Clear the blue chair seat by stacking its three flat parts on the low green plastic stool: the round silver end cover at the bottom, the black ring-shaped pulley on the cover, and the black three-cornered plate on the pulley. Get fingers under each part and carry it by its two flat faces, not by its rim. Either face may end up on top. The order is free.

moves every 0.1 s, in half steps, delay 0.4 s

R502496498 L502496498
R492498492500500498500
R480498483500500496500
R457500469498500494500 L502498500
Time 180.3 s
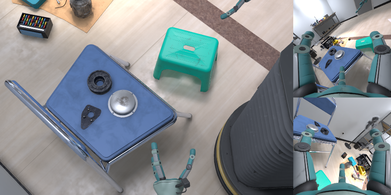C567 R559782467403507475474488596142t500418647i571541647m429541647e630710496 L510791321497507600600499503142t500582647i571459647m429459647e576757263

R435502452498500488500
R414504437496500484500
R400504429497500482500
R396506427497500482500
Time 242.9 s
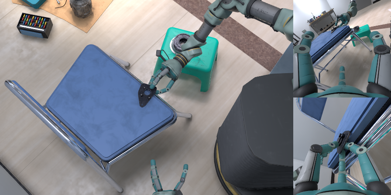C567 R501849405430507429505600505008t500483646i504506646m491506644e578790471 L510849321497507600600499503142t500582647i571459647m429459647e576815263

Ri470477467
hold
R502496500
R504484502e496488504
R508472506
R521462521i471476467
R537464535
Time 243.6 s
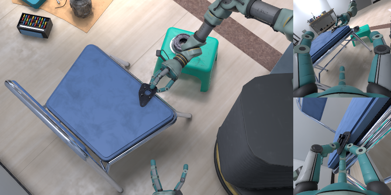C567 R501849405430507429504600505004t500484645i503505644m494506642e578790471 L510849321497507600600499503142t500582647i571459647m429459647e576815263

R556476556500500502500
R570490572500502502500
R568508582500508500500
R556520584498516498500i472475468
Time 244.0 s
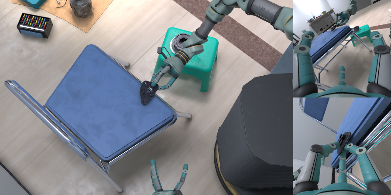C567 R504845408430507429505600505004t500484645i503505644m494506642e581785475 L510849321497507600600499503142t500582647i571459647m429459647e576815262

R524530573498528498500
R498536562500536498500
R484538554500542498500
R484538554500544498500e506530490
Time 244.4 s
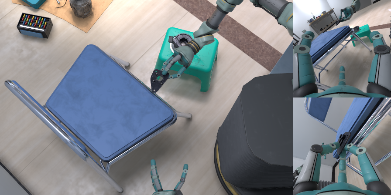C567 R515845422427507432505600505004t500484645i503505644m494506642e592783483 L510849321497507600600499503142t500582647i571459647m429459647e576815263

R490540556500544498500
R494538558500544498500
R500540560500544496500
R506538560500544496500t499531479i473474469
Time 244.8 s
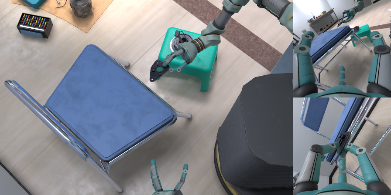C567 R514851432415508448507600503004t500484645i504505644m494506642e595786483 L510849321497507600600499503142t500582647i571459647m429459647e576815263

R514538560500544496500
R518536561500544498500
R526536563500544498500
R530536561500544498500
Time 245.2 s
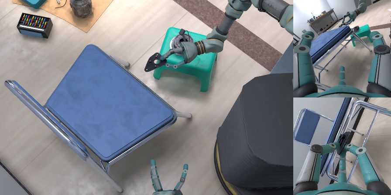C567 R513860445403510476510599500004t500484645i504505644m494506642e597793481 L510849321497507600600499503142t500582647i571459647m429459647e576815263

R538534561500544496500
R542534561500544496500e518530489
R548534559500544496500t499531479i474474470e516530486
R554534558500544498500t499531479
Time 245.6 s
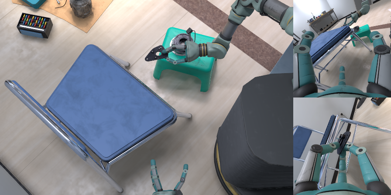C567 R517867457401512503512599497004t500484645i504505645m494505642e601799479 L510849321497507600600499503142t500582647i571459647m429459647e576815263

R560532556502544498500t499531478
R566532554502544498500t499531478i474473470
R571530550500544496500t499531478
R575530548500544496500t499531478
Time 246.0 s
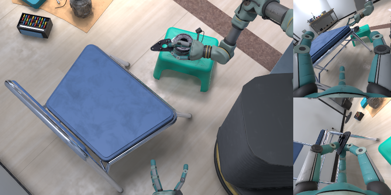C567 R525874469405514529513599493004t500484645i504505645m494505642e605805477 L510849321497507600600499503142t500582647i571459647m429459647e576815263

R573530542500540498500t499532478
R567530536500536498500t499532478
R547534525500524498500t499532478i475473470
R526540513500514500500t499532478
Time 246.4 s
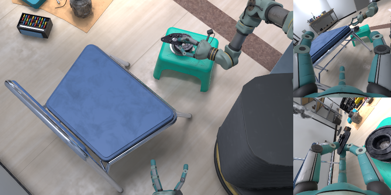C567 R538880479417516553513599490004t500484645i504505645m494505642e611811475 L510849321497507600600499503142t500582647i571459647m429459647e576814263

R510544504t499532478i475473471
R502542498t498532478e487530468
R500526498t498532478
Rt498532478
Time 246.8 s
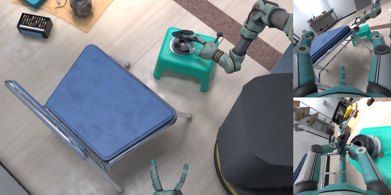C567 R547886484427517566513598488004t500484645i504505645m494505642e615815473 L510849321497507600600499503142t500582647i571459647m429459647e576814263

Rt498532477
Rt498532477
Rt498532477i476473471
Rt498532478
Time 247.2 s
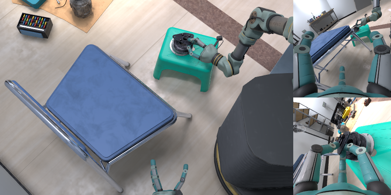C567 R548893484428517567512599488004t500484645i504505645m494505642e613821467 L510849321497507600600499503142t500582647i571459647m429459647e576815263

Rt498532477i476472472
Rt498532477
R500496500t498532477
Rt498532477
Rt498532477
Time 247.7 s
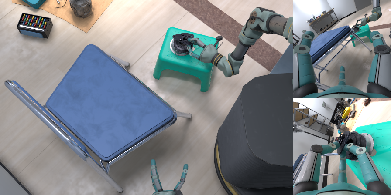C567 R547893484428517567512599488004t500484645i504505645m495505642e613820467 L510849321497507600600499503142t500582647i571459647m429459647e576815263

Rt498532477
Rt498532477
Rt498532477
R500500500t498532477i476473472
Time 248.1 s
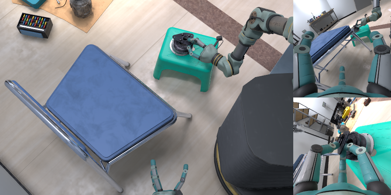C567 R547893484428517567512599488004t500484645i505504645m495506642e613820467 L510849321497507600600499503142t500582647i571459647m429459647e576815263

R500504502502500498500t498532477
R500508502t498532477
R500508502t498532477
R500510500t498532477
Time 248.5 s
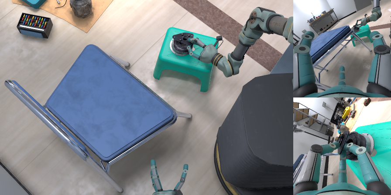C567 R547893484428517567512599488004t500484645i505504645m496506642e613820467 L510849321497507600600499503142t500582647i571459647m429459647e576815263

R500510498t498532477
R500510498t498532477
R502510500t498533477i476472472m527483474
R502496500t498533477m526484474
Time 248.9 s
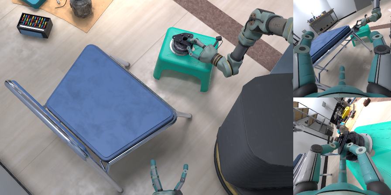C567 R547895485428517567513599489004t500484645i505504645m496506642e613821466 L510849321497507600600499503142t500582647i571459647m429459647e576815263

R502494500t498534476
Rt498534476i475474472
Rt498534476m524483475
Rt498534477m522483476
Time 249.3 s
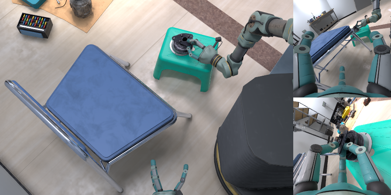C567 R547896485427517567513599489004t500482645i506503645m497504641e612823464 L511849321497507600600499503142t500582647i571459647m429459647e576815263

Rt498534476i473475471
Rt499504495i500499499m491506506
Rt500485498i504502500m485509508
Rt500488496i505503500m481511509
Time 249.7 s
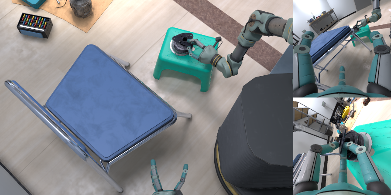C567 R547896485428517567513598489005t500482645i508502646m500505640e612822465 L510849321497507600600499503142t500582647i571459647m429459647e576815263

Rt500486497m480513508
Rt500483501i501500500m487513505
Rt500489504i498498500m498511502
Rt500494504i494495499m506509499
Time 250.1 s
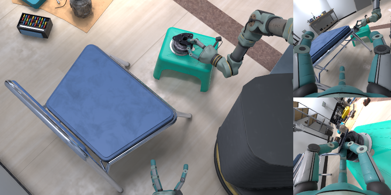C567 R547896485428517567513599489013t500477643i510503646m493507645e613822465 L510849321497507600600499503142t500582647i571459647m429459647e576815263

Ri491493499
Ri491492498
R502502502500500498500t500501500i493494498
Ri498498499
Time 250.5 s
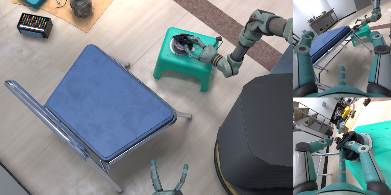C567 R547895485427517567513599489032t500459645i511504646m483511649e613822465 L511849321497507600600499503142t500582647i571459647m429459647e576815263

Ri504503500
Ri508507500
Ri508507500
Ri508507500
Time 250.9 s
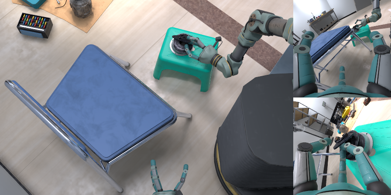C567 R547895485427517566513598488025t500460645i503498645m486511648e612822466 L510849321497507600600499503142t500582647i571459647m429459647e576815263

Ri510506501
R506502498i508503503
R512504494i503497503
R518506489i493490500
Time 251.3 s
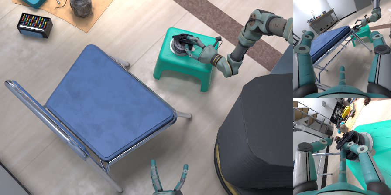C567 R547895485427517566513598488030t500461645i510505645m486511648e612822466 L510849321497507600600499503142t500582647i571459647m429459647e576815263

R522506485i493490500
R525508481i492492500
R527506479i489493497
R527506477i488497496
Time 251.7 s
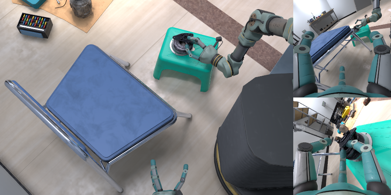C567 R548895484427517567513599488033t500461645i516506648m487511648e613822465 L510849321497507600600499503142t500582647i571459647m429459647e576815263

R529504475i489501494m502509500
R525502479i499505498
Rt500499501i506506502
Ri509505504
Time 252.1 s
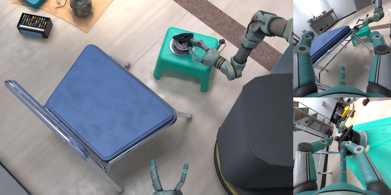C567 R551896481427517567513599489026t500461645i507498647m488512647e615823465 L510849321497507600600499503142t500582647i571459647m429459647e576815263

Rt500499501
Rt500499501
Ri502501501
R498490498500498502500t500507500i522513500m481497499
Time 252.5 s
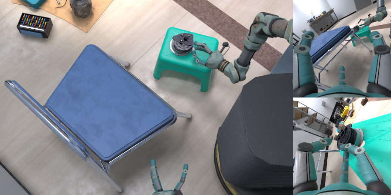C567 R555897478428518567513598489029t500460646i505503645m490520647e618824464 L510849321497507600600499503142t500582647i571459647m429459647e576815263

R494476494502496502500t500499500i529517500m473501499
R488456488502490504500t500489500i533520500m469507499
R479434481504484506500t500485500i524514500m477509500
R465418477502478504500
R449412472500476500500
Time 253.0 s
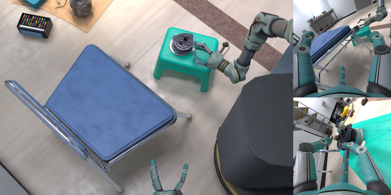C567 R555897478427518566513598489034t500460647i511506647m488519647e618824464 L510849321497507600600499503142t500582647i571459647m429459647e576815263

R437412470498474496500e464430551
R431416468496472492500e459426547
R429418470494472490500e459424545
R431422470494474490500e467426539
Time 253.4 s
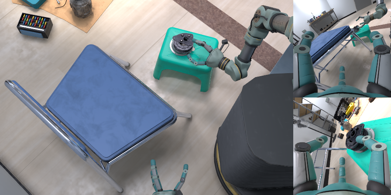C567 R550885474421515559512599491086t500448647i544525647m456526647e617816473 L510849321497507600600499503142t500582647i571459647m429459647e576815263

R437432474494476492500
R451446479496480494500
R468462487498486496500
R484480492
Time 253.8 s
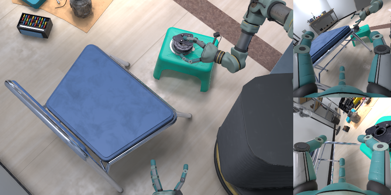C567 R537871468413521545519598491089t500448647i545526647m455526647e610802481 L510849322497507600600499503142t500582647i571459647m429459647e576815263

hold
hold
R502496500500500500500
hold
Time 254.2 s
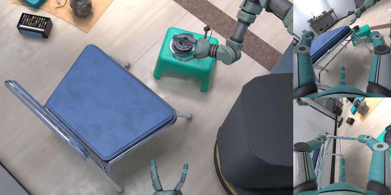C567 R529862464410525535524597491089t500448647i545526647m455526647e608795484 L510849321497507600600499503142t500582647i571459647m429459647e576815263

hold
hold
hold
hold
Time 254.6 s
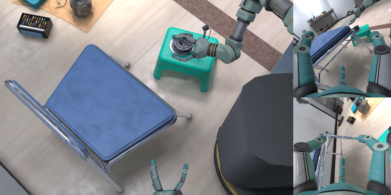C567 R529862464409526534524597491089t500448647i545526647m455526647e608795484 L510849321497507600600499503142t500582647i571459647m429459647e576815263

hold
hold
hold
hold
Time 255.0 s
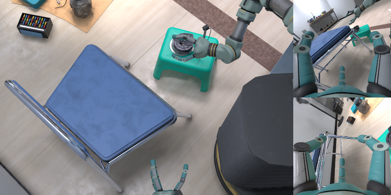C567 R529862464410526534524597491089t500448647i545526647m455526647e608795484 L510849321497507600600499503142t500582647i571459647m429459647e576815263

hold
hold
hold
hold
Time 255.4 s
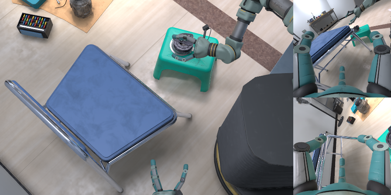C567 R529862464410526534524597491089t500448647i545526647m455526647e608795484 L510849321497507600600499503142t500582647i571459647m429459647e576815263

done
